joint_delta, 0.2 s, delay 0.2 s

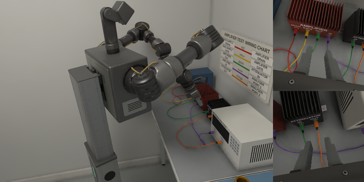R joints 108 -3 -126 116 -70 -18 47, 499 -100 165, 44 -16 -88, -35 -94 0, 26. L joints 103 24 -116 119 -53 -34 -23, 557 111 202, 55 -22 -81, -37 -93 0, 26. Torso joints 837. Base. Camera -294 -930 836, 38 81 -45, 88 -47 -11

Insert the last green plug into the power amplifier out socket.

R500500500500499501500500 L505501501509492501511500 B500500500
